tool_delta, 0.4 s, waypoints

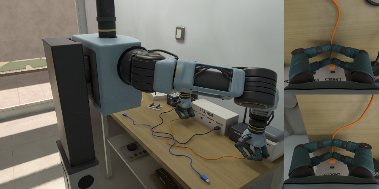R 434 579 718, 0 100 1, -51 -1 86, 0, tips 19 -6 110, 19 8 110, -19 8 110, -19 -7 110. L 227 579 1068, 2 100 2, -44 -1 90, 0, tips 19 5 110, 19 -8 110, -19 -8 109, -19 7 109. Base. Camera 602, -1 37 93, 100 2 0

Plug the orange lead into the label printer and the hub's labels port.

R489501501494489501500t500503497i500494497m500495497r500505497 L492501501498493499500t500496497i500506496m500505497r500495497 B500500500
